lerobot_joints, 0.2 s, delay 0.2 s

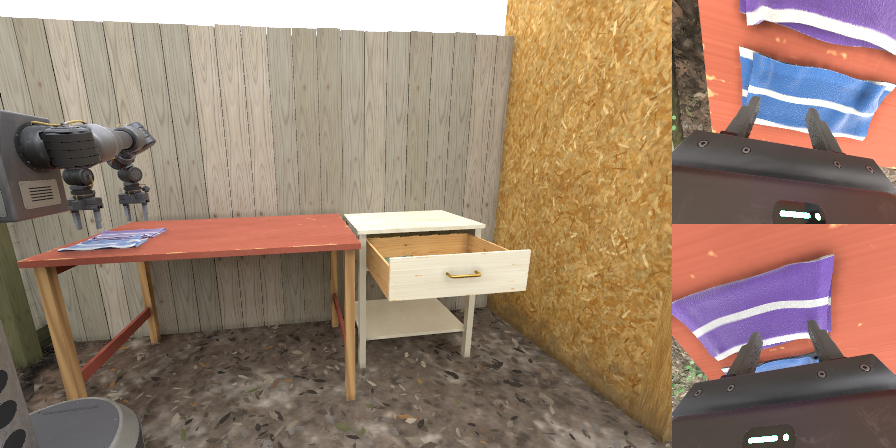R joints 101 2 -123 63 -65 24 -26, 631 -105 888, 0 0 -100, -2 -100 0, 64. L joints 102 -1 -110 97 -69 9 6, 472 5 887, 0 0 -100, -2 -100 0, 64. Torso joints 698. Base. Camera -830 -851 1128, 97 -15 -21, -15 -99 -2
{"right_j1.pos": 101.3, "right_j2.pos": 2.2, "right_j3.pos": -122.6, "right_j4.pos": 62.9, "right_j5.pos": -65.5, "right_j6.pos": 24.4, "right_j7.pos": -26.2, "right_grip.pos": 58, "left_j1.pos": 101.6, "left_j2.pos": -0.7, "left_j3.pos": -109.7, "left_j4.pos": 96.7, "left_j5.pos": -69.2, "left_j6.pos": 9.2, "left_j7.pos": 6.0, "left_grip.pos": 58, "t1.pos": 698.0, "forward.pos": 0.0, "left.pos": 0.0, "turn_left.pos": 0.0}

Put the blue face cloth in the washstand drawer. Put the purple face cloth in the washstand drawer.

{"right_j1.pos": 99.1, "right_j2.pos": -6.9, "right_j3.pos": -124.6, "right_j4.pos": 51.4, "right_j5.pos": -66.0, "right_j6.pos": 28.7, "right_j7.pos": -27.2, "right_grip.pos": 58, "left_j1.pos": 100.6, "left_j2.pos": -9.4, "left_j3.pos": -109.0, "left_j4.pos": 90.6, "left_j5.pos": -69.2, "left_j6.pos": 10.3, "left_j7.pos": 9.0, "left_grip.pos": 58, "t1.pos": 697.4, "forward.pos": 0.0, "left.pos": 0.0, "turn_left.pos": 0.0}
